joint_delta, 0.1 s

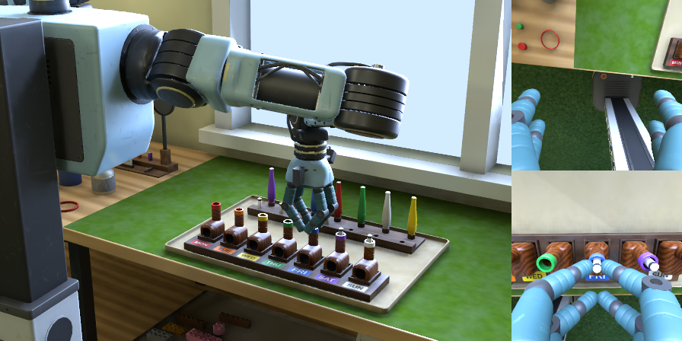R joints 48 82 -70 126 -107 76 -40, 351 -319 887, -1 0 -100, -10 -100 0, 6, tips 19 -11 132, 19 12 132, -19 8 130, -19 -7 130. L joints 94 61 -76 136 -76 101 -14, 323 181 1087, 0 0 -100, 0 -100 0, 112, tips 19 66 131, 19 -66 131, -19 -66 131, -19 66 131. Torso joints 738. Base. Camera -828 -816 1439, 84 43 -33, 46 -89 -1

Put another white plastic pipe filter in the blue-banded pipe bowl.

R515494513495517522495506t500496500i500504500m500505500r500496500 B500500500
